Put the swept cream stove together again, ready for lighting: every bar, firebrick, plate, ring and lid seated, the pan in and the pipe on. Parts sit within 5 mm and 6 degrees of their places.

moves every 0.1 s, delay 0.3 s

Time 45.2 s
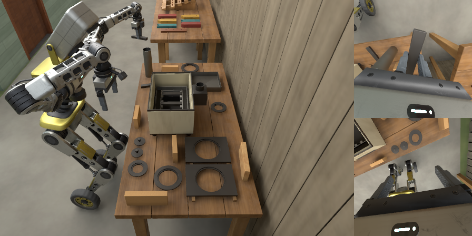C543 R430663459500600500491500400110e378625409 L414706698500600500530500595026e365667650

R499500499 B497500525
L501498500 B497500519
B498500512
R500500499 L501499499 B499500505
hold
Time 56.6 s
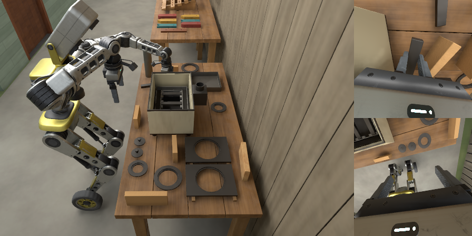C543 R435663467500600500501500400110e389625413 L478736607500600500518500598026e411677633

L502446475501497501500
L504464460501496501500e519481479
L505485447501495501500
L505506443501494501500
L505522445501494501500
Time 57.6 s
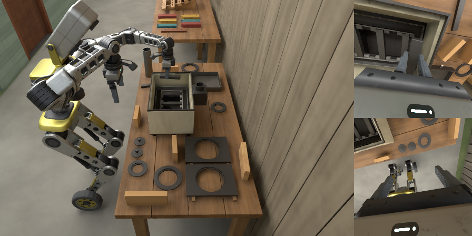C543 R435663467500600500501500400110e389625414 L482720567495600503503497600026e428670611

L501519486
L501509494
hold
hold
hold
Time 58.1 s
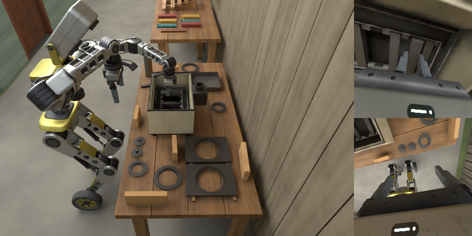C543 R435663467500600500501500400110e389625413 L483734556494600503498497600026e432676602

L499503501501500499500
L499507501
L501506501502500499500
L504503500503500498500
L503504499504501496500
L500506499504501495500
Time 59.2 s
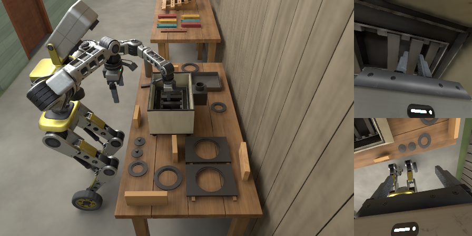C543 R435663467500600500501500400110e389625413 L483739555500600509499491600026e432678601

L500504501
hold
hold
L500499500
hold
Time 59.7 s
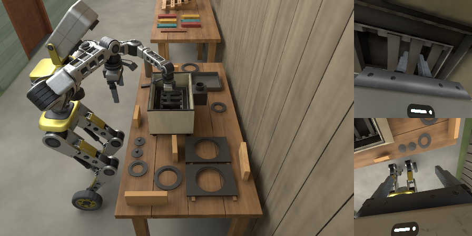C543 R435663467500600500501500400110e389625413 L483742556500600501499499600026e430680605

L500500500500500500510
L500500500500500500505
hold
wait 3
L500499500
L500490500
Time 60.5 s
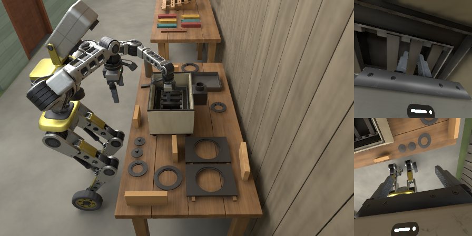C543 R434663467500600500501500400110e389625413 L483742556500600501499499600031e430680604

L499478501
L497465506500499500500
L494456511500499500504
L490451520500498500500
L485452529500497500500
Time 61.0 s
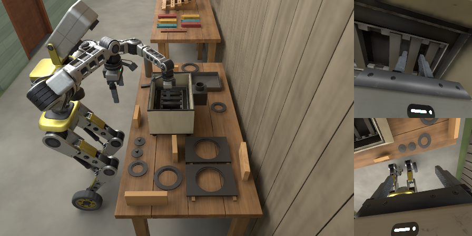C543 R434663467500600500501500400110e389625413 L482730557500600501498499600031e430676606

L480459538499496500500
L476467544500495500500
L473478549500495501500
L472488551500495501500
L472502552500495501500
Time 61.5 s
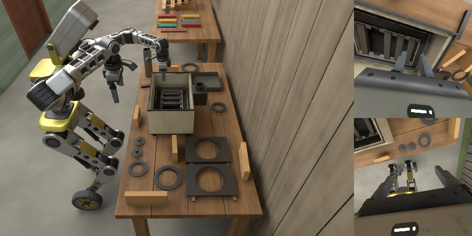C543 R434663467500600500501500400110e389625413 L472708576501600500491500600035e421667623

L473515550500495501500
L476529545500495501500
L479540539500496500500e463509523
L482548533500497500500
L485551529500497500500
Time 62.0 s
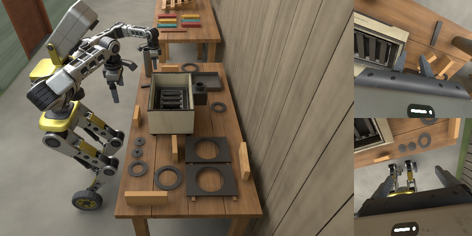C543 R434663467500600500501500400110e389625413 L458713601500600500482500598035e400669642

L486553526500497500500
L487553525500497500500
L488549522
L490543519500498500500
L492533515
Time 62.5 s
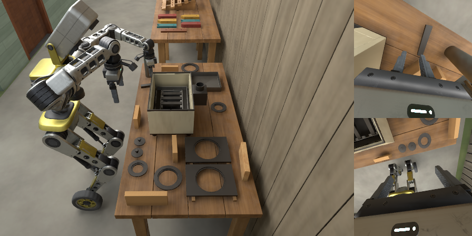C543 R434663467500600500501500400110e389625413 L449741617500600500476500597035e385675648

L495522510500499500500
L497510505
hold
L500500500
hold
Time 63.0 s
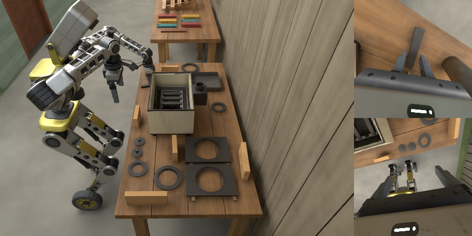C543 R434663467500600500501500400110e389625413 L445756624500600500474500597035e382678649

L500501500
L500509499
L500517499501501500500
L500518500501502500500
L500515500
L500508500500501500500
L500503500500501500465
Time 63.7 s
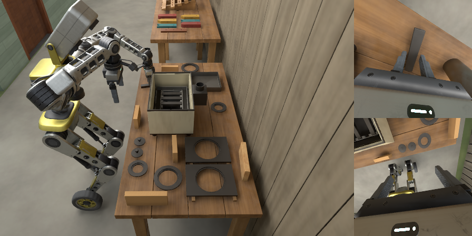C543 R434663467500600500501500400110e389625413 L446762623500600500476500597035e384680648

L500500500500500500500
hold
hold
L500498499
L501489497
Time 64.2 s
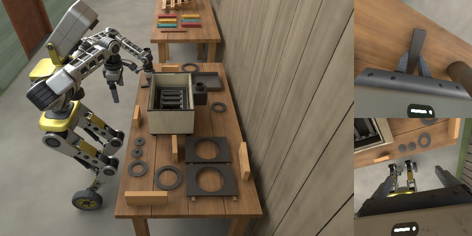C543 R434663467500600500501500400110e389625413 L446764623500600500476500597026e384680648

L503476495
L506461489500501500500
L508449483e504487500
L510443478500501500500
L511441475499502500500
L511441474499502501500
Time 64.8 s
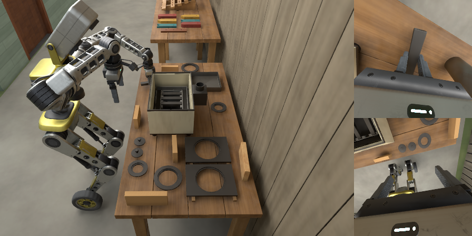C543 R434663467500600500501500400110e389625413 L447752620500600500477500597026e384677648

L512441473500502501500
L515445468500503500500
Re499500500 L517451463499503500500e534484482
L520460455499503501500
L523470449499503501500
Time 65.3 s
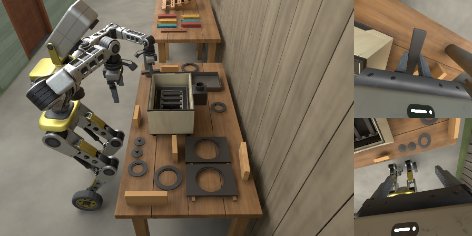C543 R434663467500600500501500400110e389625413 L453721606499600500481500598026e395671644

L525483444499504500500
L526493442499504500500
L526501442499504500500
L525507442499504500500
L525514442499504501500
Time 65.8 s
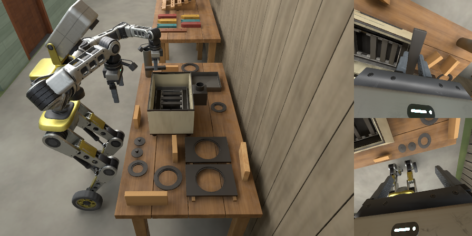C543 R434663467500600500501500400110e389625413 L467704576497600498488501599026e418665626

L525519444499504501500
L524528449499503500500
L521536454499503499500
L517542463
L514543472499502500500
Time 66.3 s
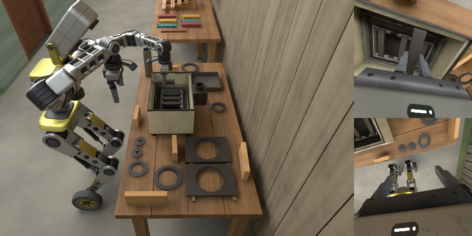C543 R435663467500600500501500400110e389625413 L481713545495600497495503600026e433668598

L509535482
L505524491500501499500
L503512497
hold
hold
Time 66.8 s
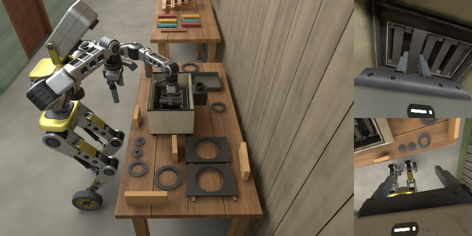C543 R435663467500600500501500400110e389625413 L487733531495600496498503600026e436676581

hold
L500504501499500500500
L501509501
L502507501498500500500
L503503500498500499500
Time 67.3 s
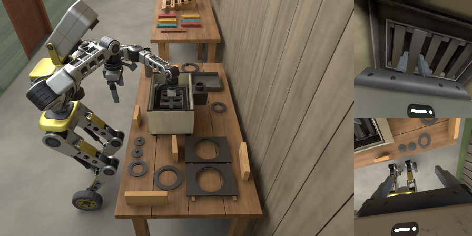C543 R434663467500600500501500400110e389625413 L488736531495600496498504600026e436677581

L502503501496500497500
L501505501496500496500
L500504503498500497500
L500501503501500499500
L499502502505500500500
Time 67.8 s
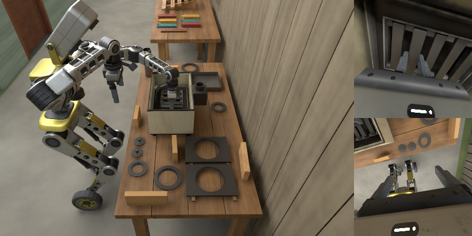C543 R434663467500600500501500400110e389625413 L488739531500600491499509600026e435680584

L499504500509500500500
L500506500507500500500
L500505500
hold
hold
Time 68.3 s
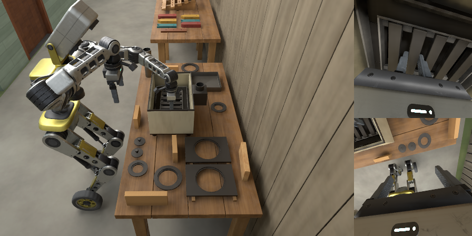C543 R435663467500600500501500400110e389625413 L488741532500600499498500600026e435680581

hold
L500501500500500500510
L500501500500500500505
hold
hold
R501499498500502500500 L499494500
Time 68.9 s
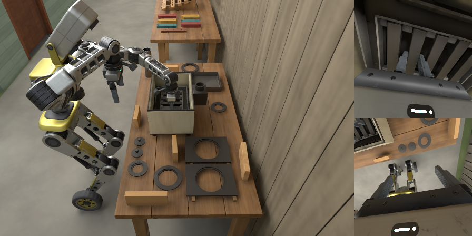C543 R434663467500600500501500400110e389625413 L488742532500600499498501600034e435680581

R502497495500506500500 L499483500
R504501490500513500500 L497469506500501500500
R506509484500519500500 L492457514500502500500
R507516481500524500460 L485455526500503500500
R508520479500527500460e500518487 L476461538500505500500
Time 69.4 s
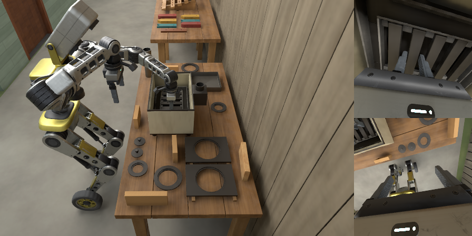C543 R435663465500600500491500400110e388625413 L487735533500600499499501600031e436677583

R509522478500528500460e501522485 L471468548500506501500
R509524477500529500464 L469473552501506501500
R509525477500529500500 L467477553501506501500
R509526477499528500500e499521489 L466480553500507501500
R509525477499528500500 L466483554500507501500e464492549
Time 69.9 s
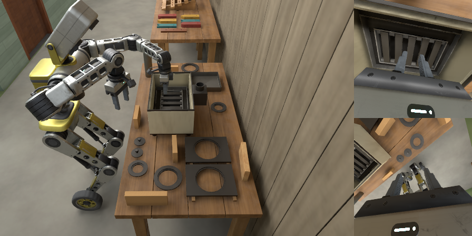C543 R440673455500600501449500414038e388634406 L477716551501600499507501600031e429668609

R509525477500529500500 L466486555500507501500
R509525478500529500500 L466487556500507501500
R509526478500528500500e498518491 L466489556500507501500
R509526477499528499500 L466490556501507501500
R509526477499529499500 L465490556501507501500
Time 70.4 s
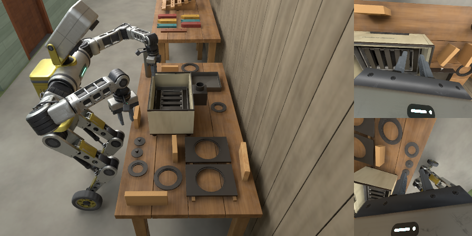C543 R445687442500600500411500454034e386644401 L458706580501600500520500598031e408665635

R509525477500529500500e498516495 L466490555500507501500
R509525477500528500500e498516495 L468491553500507501500
R509526477500528500500e499516496 L473492545500506500500
R509525478500528500500 L479494534500504500500
R509526478500528500500 L487496521501503501500
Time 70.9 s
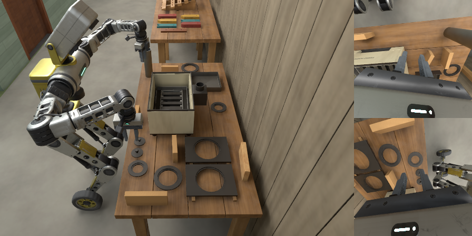C543 R450701429500600500400500507034e385653397 L439700610500600500532500595031e379667650

R509525477499529499500 L495498509
R509526477499529500500
R509526477500528500500
R509525478500528500500
R509525477500528500500
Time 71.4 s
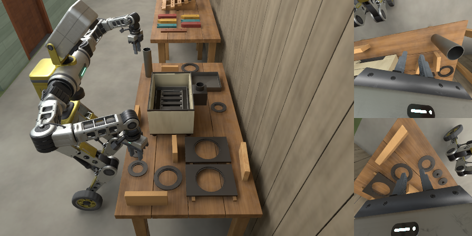C543 R455717416500600500422500562034e386659397 L431698623500600500538500593031e370668652

R509526477500528499500e508510501
R509526478499529499500e507512501
R508524479499527500500
R508522480500525500500
R507518484500520499500
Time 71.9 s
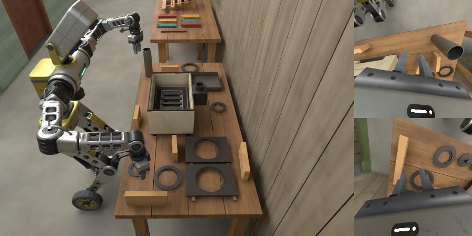C543 R460731403500600500466500594034e390663397 L431698623500600500538500593031e370668652

R505513488500514499500
R503507493500509500500
hold
hold
hold
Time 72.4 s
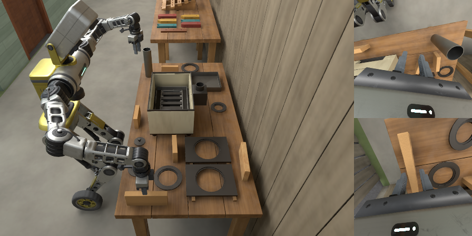C543 R463740395500600501499499600034e394665399 L431698623500600500538500593031e370668652

hold
R500511499
R500522499499499500500
R500524499 L500500500
R500519499
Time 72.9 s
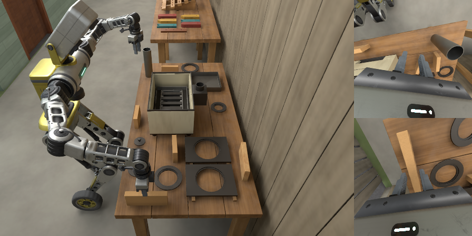C543 R464741395500600500499500600034e395666399 L431698623500600500538500593031e370668652

R500511499
R500503500500500499466
hold
R500500500500500500500
hold
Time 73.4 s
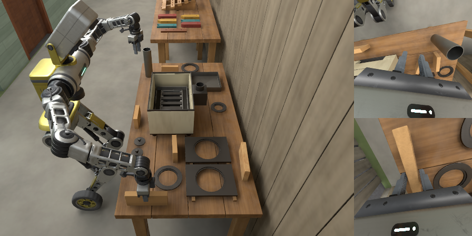C543 R464750395500600500498500600026e396668400 L431698623500600500538500593031e370668652

R501498500
R501490503
R502479509
R506467523
R509463537
R512461547e509482506
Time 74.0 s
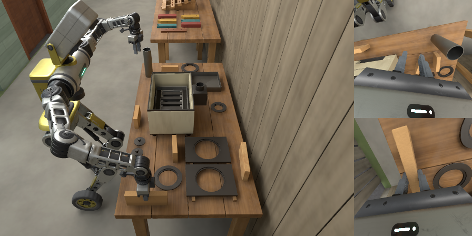C543 R464747396500600500498500600025e396667400 L431698622500600501538500593031e370668652

R512463553499500500500
R512466555
R512469556
R513468556
R513468556
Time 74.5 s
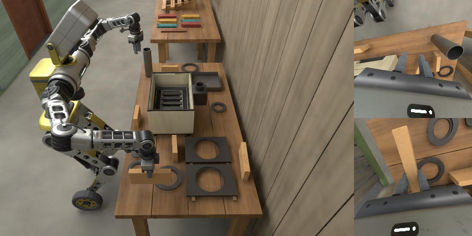C543 R469728422500600498498502600025e401659403 L431698623500600501538500593031e370667652

R512469556e525481526
R512469555e525481529
R513469555499500499500e525482533
R513469555e524483536
R512470556e523485539
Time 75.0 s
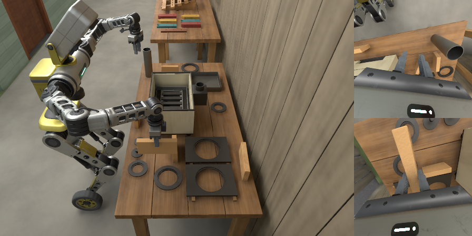C543 R475714449500600498498502600025e414650416 L431698623500600501538500593031e370668652

R512470556500500500500e521486543
R512471556e520487548
R513473557e517490551
R513478559e516494556
R512489557499500499500e513501557
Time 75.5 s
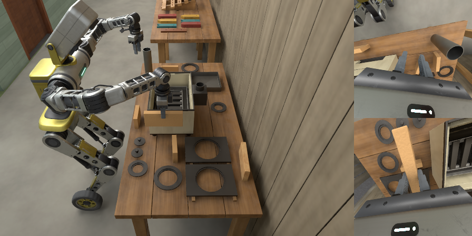C543 R483697483500600497499503600025e427643439 L431698623500600501538499593031e370668652

R509515543e511511541
R506540526e510520521
R504551510500500500500e508523506
R501550502e506521499
R499538499
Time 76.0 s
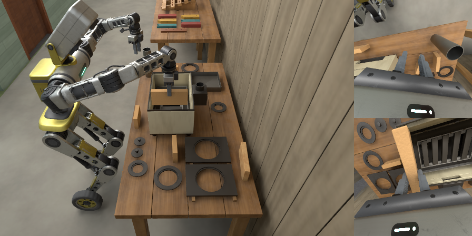C543 R488697508500600496499504600025e433646463 L431698623500600500538500593031e370667652

R499524498
R500510499
hold
R500497500
hold
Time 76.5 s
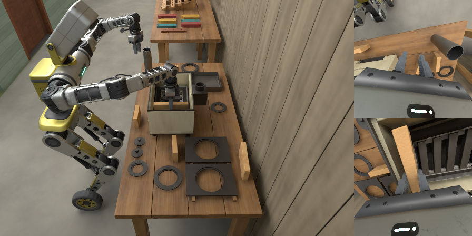C543 R488719510500600497499503600025e436654463 L431698623500600500538500593031e370667652

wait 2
R499502500
R499505500501499500500
R500504497
R500500496500500500500
R499501497
R499504500
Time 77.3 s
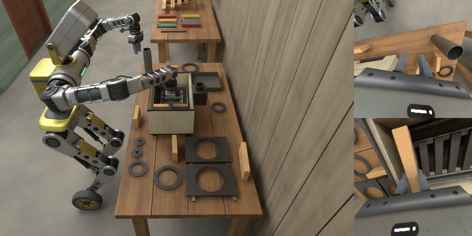C543 R488721509500600497498503600025e436655462 L431698623500600500538500593031e370668652

R500506500
R500507501500500500500
R500506501
R500505501
R500502500501500500500
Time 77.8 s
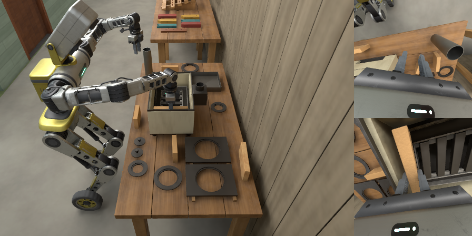C543 R488724509500600497498503600025e436657462 L431698623500600500538500593031e370667652

hold
hold
hold
R499500500500500500510
R499500500500500500504
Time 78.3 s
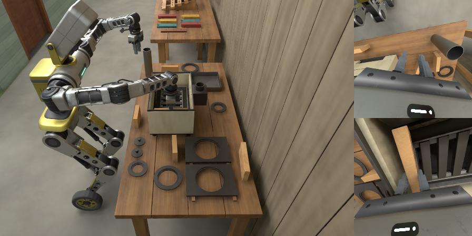C543 R488727509500600498498502600025e436659462 L431698623500600500538500593031e370667652

hold
hold
R500495500 L500499496500501500500
R500485500 L500496487500504500500
R500472500 L501500474500510500500
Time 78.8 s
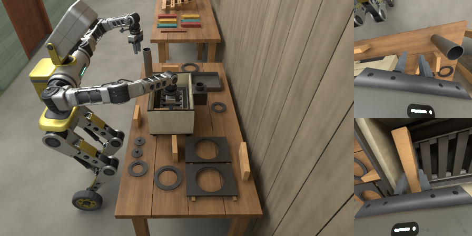C543 R488727509500600498498502600029e436658461 L431698622500600500538500593031e370667652

R500459500 L502510460500515500500
R497451495 L502520450499518500503
R491448488500498500500 L502525445499519500500
R484457475500496500500 L502527443500520500500
R475474461500495501500 L502528443500521500500e543502483
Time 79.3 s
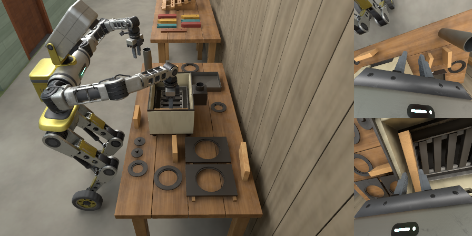C543 R488710508500600498498502600029e434650461 L432701606500600500556500583031e379667650

R469489452500494501500 L503529443499521500500e545502478
R467497449500493501500 L503528443499520500500e547507474
R467500449500493501500 L502528443499520500500
R467502448500493501500 L502529443499520500500
R466502448500493501500e463505451 L502529444500521500500
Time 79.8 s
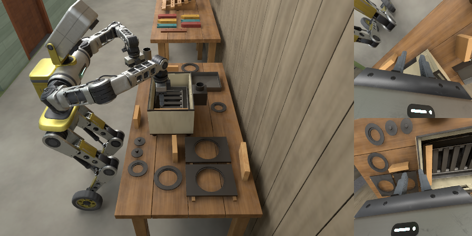C543 R474696487500600498488502599029e424641436 L434717575500600500583500555034e403669640

R466502448500493501500e460508455 L503528444500521499500
R467501449500493500500e458512459 L503527446499519499500
R467502449500493500500 L503525450499518500500
R466502449500493501500 L502520459499515500500
R466502448500493501500 L502514471500510499500
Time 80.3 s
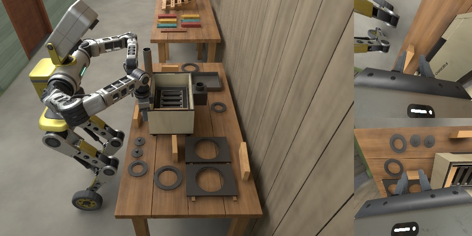C543 R455697456501600499474501596029e404645410 L435734541500600500599500516034e425678615

R468501450500494501500 L501509483500506499500
R470501453500494501500
R475501460500494501500
R480501469500496501500
R488501481499498501500
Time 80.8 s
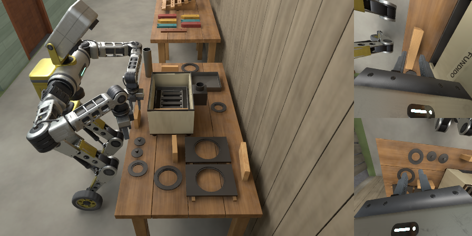C543 R439697432501600500463500593029e379660394 L435740530500600500600500502034e431682602

R495500492
R499500498
R500500500500500500500
hold
R500500500 L500506499
